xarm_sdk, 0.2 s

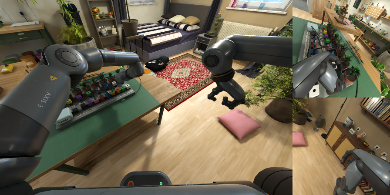R 392 -338 193, 0 -1 -100, -57 -82 1, 28, tips 17 16 107, 27 77 109, 6 44 74, -13 41 66. L 744 174 104, 82 21 -54, 40 -87 27, 0, tips 17 -34 107, 25 -56 108, 6 -45 63, -14 -43 56. Base. Head -1 47. Camera 130 -2 527, 68 -2 -74, -3 -100 0
right.set_servo_cartesian([391.5, -337.5, 193.3, 179.5, -0.3, -34.8])
right.set_gripper_position(247)
right.move_thumb(17.0, 15.9, 107.5)
right.move_index(26.7, 76.7, 109.1)
right.move_middle(5.6, 43.9, 74.5)
right.move_ring(-13.1, 40.5, 66.4)
left.set_servo_cartesian([743.9, 174.1, 103.7, 153.0, -52.9, 46.7])
left.set_gripper_position(0)
left.move_thumb(17.4, -34.1, 107.0)
left.move_index(24.8, -56.2, 108.5)
left.move_middle(5.6, -44.8, 62.9)
left.move_ring(-13.6, -43.0, 56.1)
base.move(0.0, 0.0, 0.0)
head.move(-1.5, 47.4)

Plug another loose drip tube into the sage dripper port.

right.set_servo_cartesian([391.4, -337.4, 193.4, 179.5, -0.3, -34.8])
right.set_gripper_position(249)
right.move_thumb(17.6, 15.4, 107.4)
right.move_index(26.4, 76.3, 109.0)
right.move_middle(5.6, 43.9, 74.6)
right.move_ring(-13.2, 40.5, 66.6)
left.set_servo_cartesian([756.5, 177.8, 92.1, 154.7, -56.9, 43.8])
left.move_thumb(19.4, -39.8, 104.9)
left.move_index(23.8, -49.2, 103.7)
left.move_middle(5.6, -44.8, 62.8)
left.move_ring(-13.5, -43.0, 56.0)
base.move(-0.1, 0.0, 0.0)
